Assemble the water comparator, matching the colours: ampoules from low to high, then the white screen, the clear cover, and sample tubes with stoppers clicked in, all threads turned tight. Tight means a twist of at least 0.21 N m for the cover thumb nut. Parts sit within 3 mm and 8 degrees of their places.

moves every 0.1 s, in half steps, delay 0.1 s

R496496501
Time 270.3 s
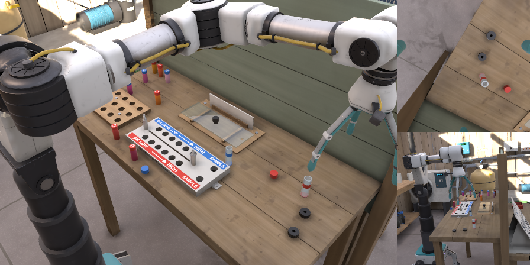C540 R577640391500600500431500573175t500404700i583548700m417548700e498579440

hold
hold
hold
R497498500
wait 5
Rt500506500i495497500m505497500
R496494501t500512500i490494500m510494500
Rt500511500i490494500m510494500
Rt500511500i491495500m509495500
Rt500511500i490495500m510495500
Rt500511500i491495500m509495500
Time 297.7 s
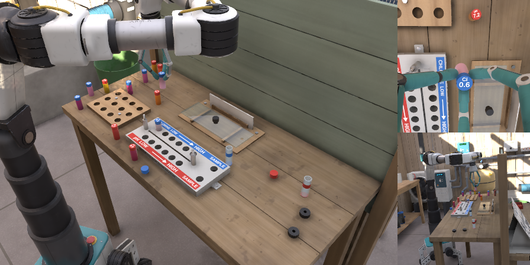C540 R462659515505600505598494521016t500485698i512508699m488507699e503584438

R501502362
R502514369495500504500
R499550404
R500590444
R498614478
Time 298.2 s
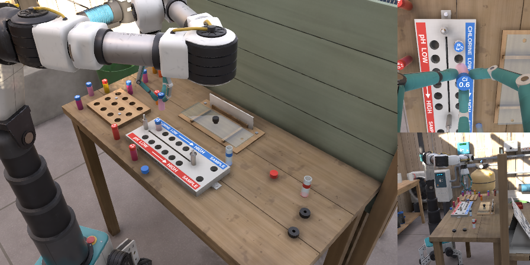C540 R463664489503600503598496521016t500485698i512508699m488507699e499584409

R499614496
R496588498
R496560498
R496532498
hold
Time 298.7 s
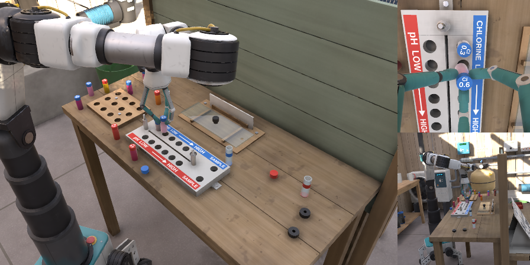C540 R463685488503600502598497521016t500485698i512508699m488507699e500586411

hold
hold
hold
R496496498504500495500
R494496499507500492500
R494496499507500489500
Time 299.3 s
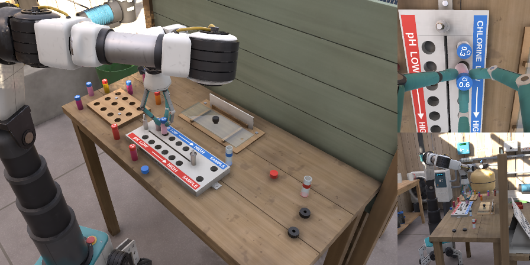C540 R463685488504600504598495521016t500485698i512508699m488507699e500586411

R494498499505502491500
Rt500510497i485490494
hold
hold
hold
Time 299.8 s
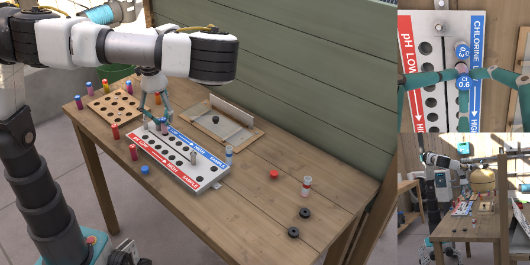C540 R463685488509599506597490520016t500484699i513507699m488507699e500586411

R499506498
R499514498
R498522497
R498526497
R496526498
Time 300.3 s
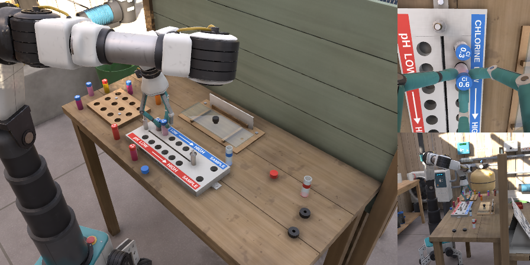C540 R463689488509599506597490520016t500484699i513507699m488507699e500586412

R497522500
R497514500
hold
hold
hold
Rt500505498i492495497m508495497
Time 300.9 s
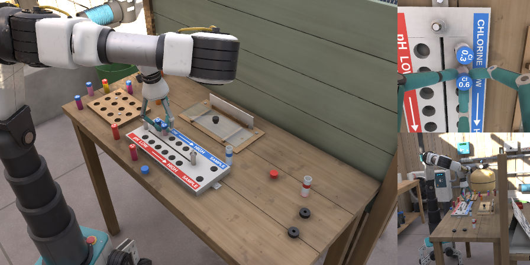C540 R463692488509599506597490520017t500484699i513507699m488507699e500587413

R497496500t500499500i500500501m500500501
Ri501500500m499500500
R497492500t500499500i501501500m499501500
R496476498t500498500i501501499m499501499
R494452499t500498500i502501500m498501500
R488424507t500494500i506503500m494503500
R475408520
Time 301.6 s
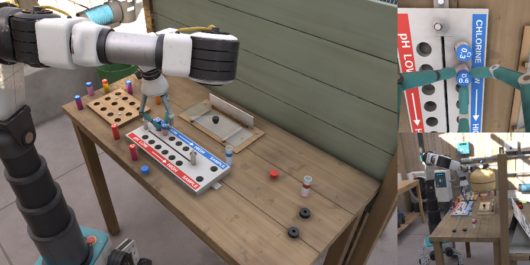C540 R463685488509599507597490520026t500479699i517510699m483510699e500586411

R450426544498500501500i504502500e513500556
R423456567i502501500m498501500e520506614
R407484585497500502500t500500501
R400496590497500502500m499501501
R398498590
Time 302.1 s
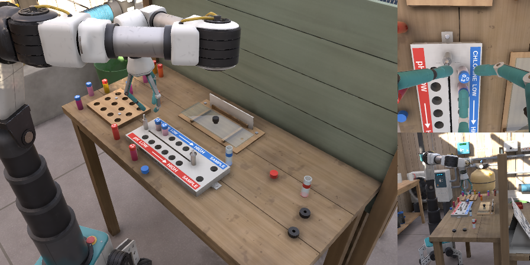C540 R448676502507600505598492520035t500476700i521512699m479512699e503587436

R398498590498500504500
R398498590
R399498589498500504500e461514642
R399498589e453512635
R399496589500500503500e446508629
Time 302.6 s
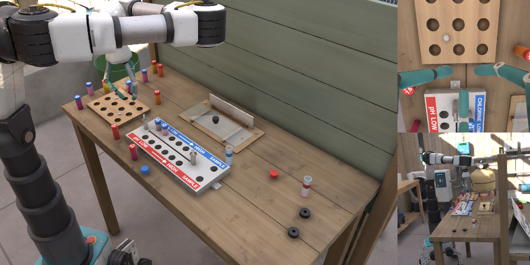C540 R427676521505600503598494520036t500476700i521512699m479513700e496591470

R396498588500500503500
R399498589498500504500
R399498589
R399498589500498503500
R399498589500498503500
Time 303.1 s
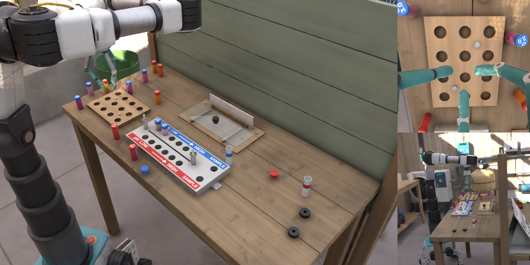C540 R408676539503600501598496521036t500476700i521512699m479513700e484594492

R399498589501500504500
R399498589501500504500
R402500586500500503500
R417518572500500503500
R436538555
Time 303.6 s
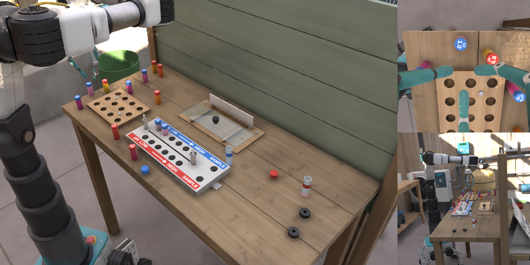C540 R387676558501600500598499521036t500476700i521512699m479512700e464596511

R463548531
R484542512
R494526502
hold
hold
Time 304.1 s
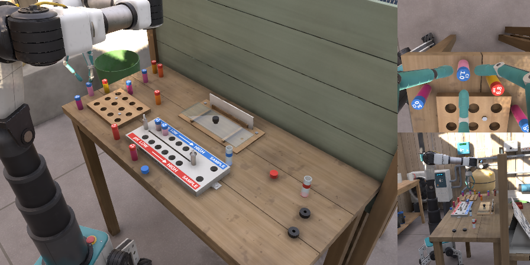C540 R381685563500600500598500521036t500476700i521512699m479512700e455601516

hold
R499498498
hold
R500502497
R501512494498500501500
R502524493
R501536494
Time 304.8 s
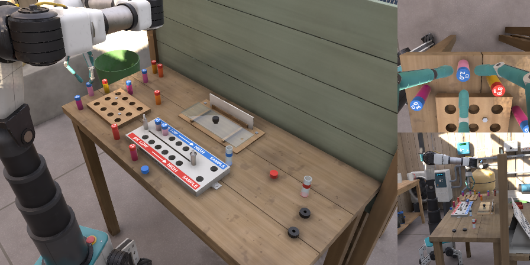C540 R381687563500600500598500521036t500476700i521512699m479512700e456602516

R499536498
R497532500
R497520500
hold
hold
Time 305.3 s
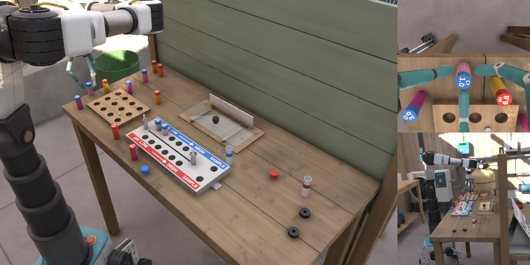C540 R382693563500600499598500521036t500476700i521512699m479512700e455605515

hold
Rt500506500i496498501m506497500
Ri491495501m509494500
Rt500506500i496498500m505497500
Rt500505500i495497500m504497500
Rt500506498i493496497m506496497
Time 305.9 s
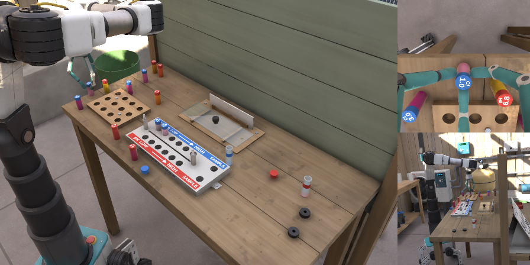C540 R382693563500600500598500521021t500483700i515509700m486508700e455605515

Rt500510496i487492495m513493495
Rt500514495i482490493m518490493
Ri483490493
R496486498
R498466497
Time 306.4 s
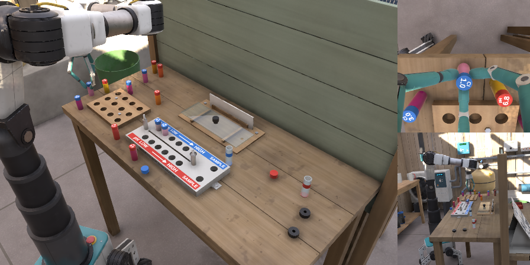C540 R382693563500600500598500521016t500485699i513508699m488507699e455605515

R497432500
R499398498
R497372500
R498360497
R512374483
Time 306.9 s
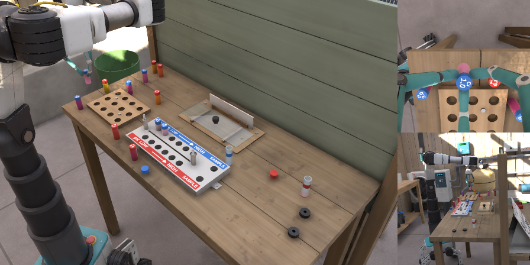C540 R382672563499600500598500521016t500485699i513508699m488507699e457595516

R541402458
R570438433
R589468416e596480425
R599488405
R601496401
